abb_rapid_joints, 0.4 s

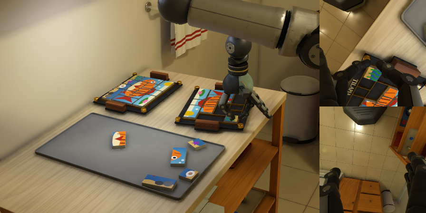R joints 129 0 -110 107 -59 32 110, 405 72 1057, 0 0 -100, 0 100 0, 126, tips 0 -75 145, 23 74 147, 0 74 147, -23 74 147. L joints 15 105 -33 128 -68 1 52, 315 468 912, -1 0 -100, -34 94 1, 8, tips 0 15 143, 23 -95 136, 0 -11 144, -23 -95 135. Torso joints 739. Base. Camera -1029 272 1632, 85 28 -45, 29 -96 -6
T_ROB_R: MoveAbsJ [129.3,-0.4,-109.9,107.3,-58.6,31.7,109.6], vmax, fine, tool0;
T_ROB_R: g_MoveTo 126.1;
T_ROB_R: Set_thumb [0.0,-75.3,145.1];
T_ROB_R: Set_index [23.0,73.6,146.7];
T_ROB_R: Set_middle [0.0,73.6,146.7];
T_ROB_R: Set_ring [-23.0,73.6,146.7];
T_ROB_L: MoveAbsJ [15.3,104.6,-32.7,128.5,-68.5,0.7,52.5], vmax, fine, tool0;
T_ROB_L: g_MoveTo 8.3;
T_ROB_L: Set_thumb [0.0,15.1,142.7];
T_ROB_L: Set_index [23.0,-95.0,135.8];
T_ROB_L: Set_middle [0.0,-10.9,144.4];
T_ROB_L: Set_ring [-23.0,-95.0,135.4];
Set_torso [738.8];
Set_base [0.0,0.0,0.0];

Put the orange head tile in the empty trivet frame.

T_ROB_R: MoveAbsJ [129.3,-0.4,-110.0,107.2,-58.6,31.7,109.5], vmax, fine, tool0;
T_ROB_L: MoveAbsJ [22.1,122.3,-57.5,129.5,-47.7,5.7,36.0], vmax, fine, tool0;
T_ROB_L: g_MoveTo 62.5;
T_ROB_L: Set_thumb [0.0,40.9,144.0];
T_ROB_L: Set_index [23.0,-102.9,129.2];
T_ROB_L: Set_middle [0.0,-39.8,146.7];
T_ROB_L: Set_ring [-23.0,-103.0,128.5];
Set_base [0.0,-0.1,0.0];
